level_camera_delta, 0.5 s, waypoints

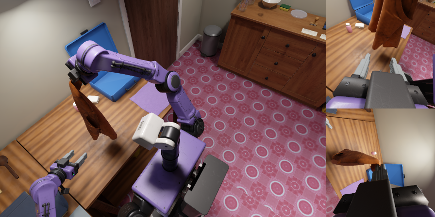R -358 512 491, -66 70 27, -57 -70 43, 3. L -425 826 294, 18 53 83, 98 0 -21, 57. Base. Camera 1085, -3 83 55, 100 3 0

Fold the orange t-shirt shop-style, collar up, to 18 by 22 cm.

R500499500500500500502 L500500500 B500500499
